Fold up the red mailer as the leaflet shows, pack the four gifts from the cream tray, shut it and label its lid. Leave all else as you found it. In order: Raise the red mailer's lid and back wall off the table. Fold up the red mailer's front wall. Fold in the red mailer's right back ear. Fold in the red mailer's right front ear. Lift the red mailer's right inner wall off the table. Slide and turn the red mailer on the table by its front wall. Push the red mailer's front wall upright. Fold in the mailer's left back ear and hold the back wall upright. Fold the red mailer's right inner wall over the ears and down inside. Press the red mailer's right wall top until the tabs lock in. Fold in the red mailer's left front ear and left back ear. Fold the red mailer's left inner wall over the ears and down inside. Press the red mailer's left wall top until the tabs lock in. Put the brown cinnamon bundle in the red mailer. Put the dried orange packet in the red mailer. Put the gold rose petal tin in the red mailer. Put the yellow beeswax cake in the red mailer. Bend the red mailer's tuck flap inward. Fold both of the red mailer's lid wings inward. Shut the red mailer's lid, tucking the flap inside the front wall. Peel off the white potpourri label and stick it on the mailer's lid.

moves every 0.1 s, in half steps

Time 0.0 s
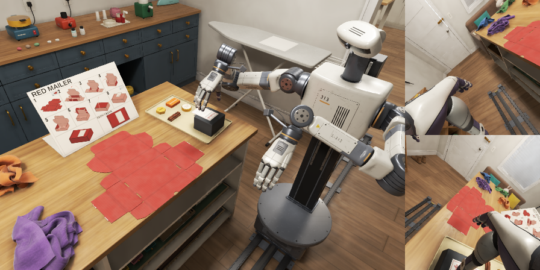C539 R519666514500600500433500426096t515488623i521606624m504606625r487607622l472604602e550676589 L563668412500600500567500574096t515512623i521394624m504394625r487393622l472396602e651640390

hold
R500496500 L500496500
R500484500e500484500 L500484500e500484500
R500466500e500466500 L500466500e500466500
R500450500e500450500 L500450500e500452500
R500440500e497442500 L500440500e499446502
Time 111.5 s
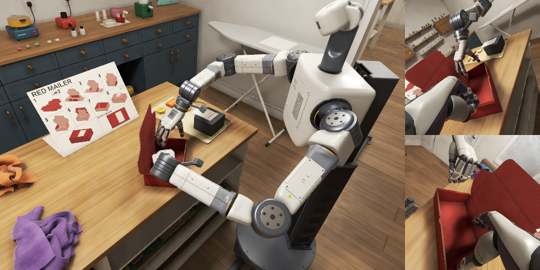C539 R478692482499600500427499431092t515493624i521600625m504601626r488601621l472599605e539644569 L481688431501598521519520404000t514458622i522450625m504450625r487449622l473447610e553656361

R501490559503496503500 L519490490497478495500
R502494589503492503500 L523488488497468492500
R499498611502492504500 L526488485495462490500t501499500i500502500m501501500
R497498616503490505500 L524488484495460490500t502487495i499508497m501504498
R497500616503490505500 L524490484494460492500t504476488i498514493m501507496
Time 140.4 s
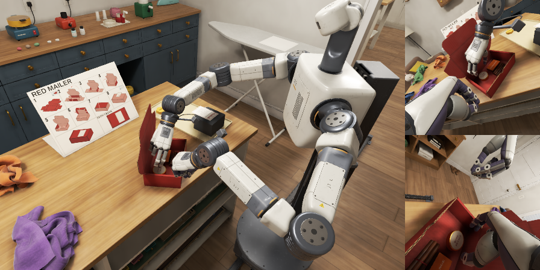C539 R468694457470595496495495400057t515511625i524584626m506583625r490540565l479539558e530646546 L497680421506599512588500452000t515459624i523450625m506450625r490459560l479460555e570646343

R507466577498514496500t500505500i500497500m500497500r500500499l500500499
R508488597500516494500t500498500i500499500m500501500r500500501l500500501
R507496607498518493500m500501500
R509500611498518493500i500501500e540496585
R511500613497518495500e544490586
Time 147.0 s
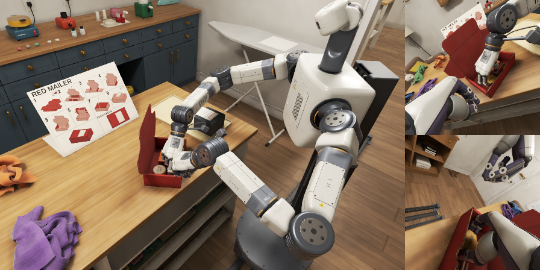C539 R482707452487599497485495401041t515518624i524574625m506574625r490542556l478542551e532652547 L497680421506599512588500452000t515459624i523450625m506450625r490459560l479460555e570646343

R502520501t499500500i500499500m500499500
Rt500498500i500502500m500502500
R500500500t500496500i500505500m500505500
Rt500496500i500505500m500505500
Rt500497500i500504500m500504500r500500501l500500501
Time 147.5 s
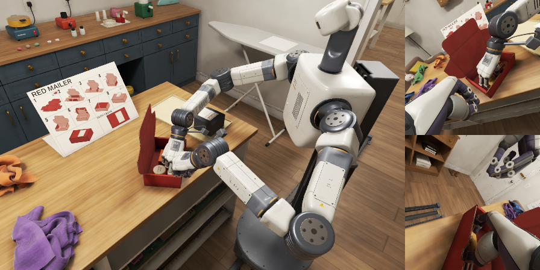C539 R483710452487599497485495401049t515514624i524578625m506578625r490542556l478542551e533653547 L497680421506599512588500452000t515459624i523450625m506450625r490459560l479460555e570646343

Rt500499500r500500503l501498503
hold
Rm500501500r500499503l500499502
Rr500497504l501498503
Rr500498504l501498503
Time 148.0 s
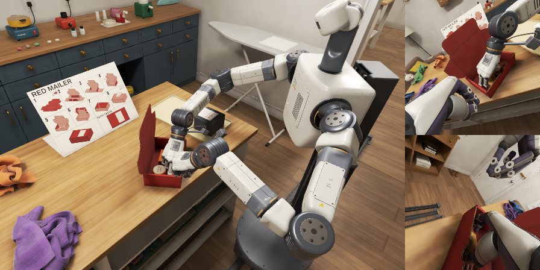C539 R483710452487599497485495401052t515513624i524580625m506580625r490541560l478540555e533653547 L497680421506599512588500452000t515459624i523450625m506450625r490459560l479460555e570646343

Rl501498503
Rr500500502l500500502
R500492500r500500502
R500456500r500500502
R499414502t500506500i500494500m500494500r500501502l500501502
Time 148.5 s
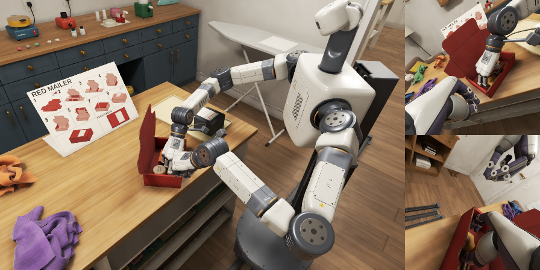C539 R482705452487599496484494401052t515513624i524580625m506580625r490540565l479538558e532652547 L497680421506599512588500452000t515459624i523450625m506450625r490459560l479460555e570646343

R497394503500506500500t500512500i500488500m500488500e484444515
R498400506498512499500t500512500i500488500m500488500e489444522
R495416512497524500500t500511500i500495500m500493500
R493430518494534500500t500504500i500496500m500495500
R491436519494540500500t500504500
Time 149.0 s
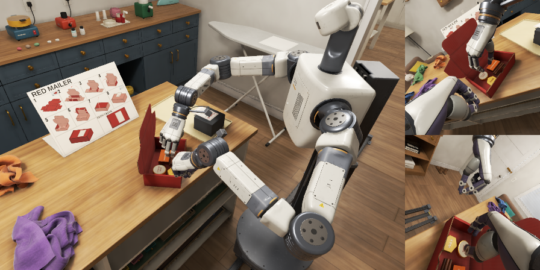C539 R481683455486599496467492406025t515527625i524567625m506567625r490541566l478539560e530640553 L497680421506599512588500452000t515459624i523450625m506450625r490459560l479460555e570646343

R491440519494542500500t500505498i500496499m500497499l500500499
R491442519496540502500t500501500i499500500m500499500l501500500
R491440519495540503500i500499500
R490438521494542500500t500498501i500500501
R491440519494542500500
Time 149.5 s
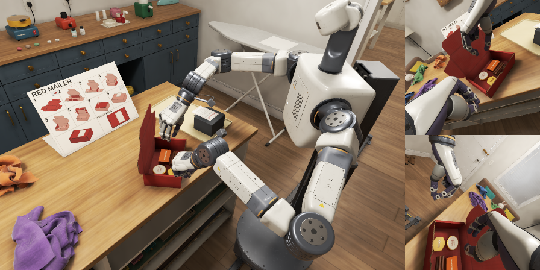C539 R479668460484599497437487424022t515528625i524565625m506565625r490541566l479539560e530634557 L497680421506599512588500452000t515459624i523450625m506450625r490459560l479460555e570646343

R491442519494540500500
R491440519493540502500 L499502504500498500500
R490440521494542500500e496466499 L492516533500492500500
R489440519496542502500 L488532566500488500500
R486442519496540502500 L483542586500484500500
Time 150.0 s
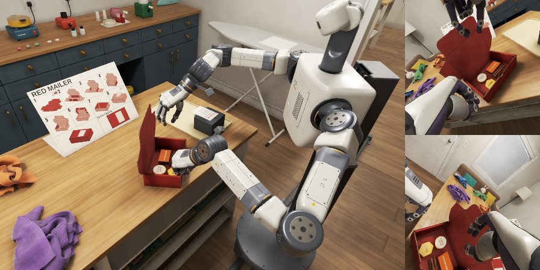C539 R477653464482598498415483451022t515528625i524565626m506565625r490541566l479539560e529627557 L495684429506599513590500457000t515459624i523450625m506450625r490459560l479460555e566649347

R481446518494540500500 L481544589500482500500
R473454513494540500500 L482542588500482500500
R462462510496540502500 L484540582500484500500e452536564
R449472506496540502500 L491524553
R438476504496542502500 L494510522
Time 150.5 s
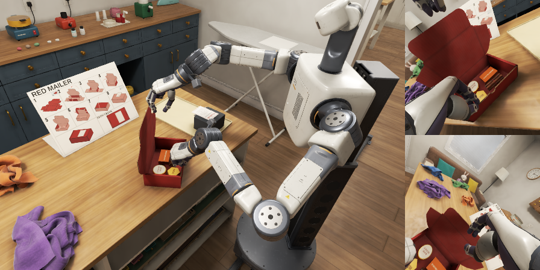C539 R468643468481598500403481484022t515528625i524565626m506565625r490541566l479539560e527621550 L492693447505599513595500468000t515459624i523450625m506450625r490459560l479460555e555659362

R432482502494540500500
R433484500495538503500e489480448
R457492500496526502500
R482496500
R499502502
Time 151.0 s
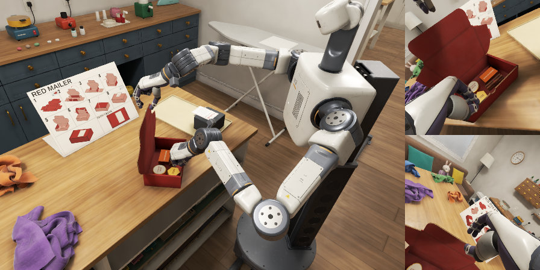C539 R457641468481598501402481506022t515528625i524565626m506565625r490541566l479539560e525618540 L492693447504599513595500468000t515459624i523450625m506450625r490459560l479460555e555658362

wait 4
L498500499
hold
hold
hold
R500528500 L501514498
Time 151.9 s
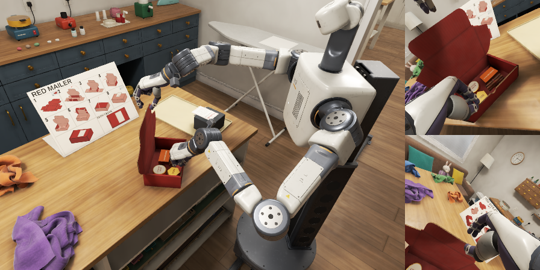C539 R457641468480598501402480506022t515528625i524565626m506565625r490541566l479539560e525618540 L491693447504599513595500468000t515459624i523450625m506450625r490459560l479460555e555658362

R501554498t500506500i500494500m500495500 L501526498
R501562498 L501534498
R500542500t500506500i500494500m500495500 L498528499
R499520502t500505500i500493500m500495500 L500520500m500501500
R500508500500500503500t500505500i500493500m500495500 Lt500496499
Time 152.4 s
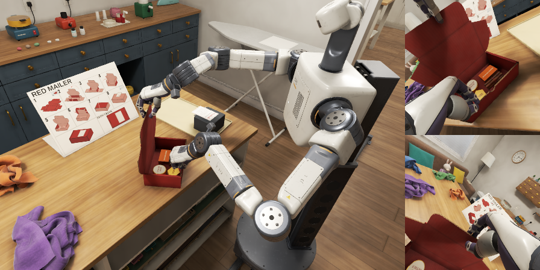C539 R457651468480598501402480506007t515535625i524557626m506558625r490541566l479539560e525624541 L491697447503599513595501468000t515460624i523450625m506453622r490459560l479460555e556660362

R504506498502500515500t500505500i500493500m500495500 L503516497
R513508498502500528500t500505500i500494499m500495500
R518508497503500537500t500506500i500497499m500495500e504512522
R520508499503500537500t500507498i499494498m500498499e504512520
R518508497503500537500t502517493i497489496m499494496r500500497l500500498e504514514
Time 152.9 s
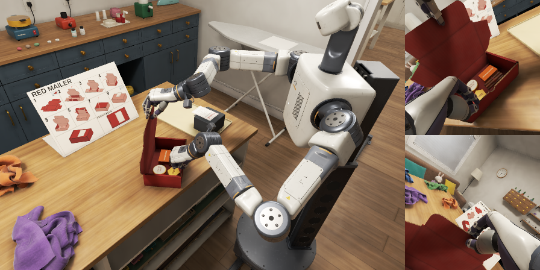C539 R460652468456590503410456505000t515539625i525554626m507554626r490541566l479539560e526627545 L491697447503599513595501468000t515460624i523450625m506453622r490459560l479460555e556661362

R518512497503500537500t503526487i495484493m499489492e505522512
R515512498502500534500t503527486i495483492m499488492r500500497l500500497e503520505
R513514498502500528500t504528486i495482492m499487493r500500497l501500497e503518505 Lm500498502
R510516498502500525500r500500497
R508520497502500525500t503528487r500500497l501501498 Lt501496498
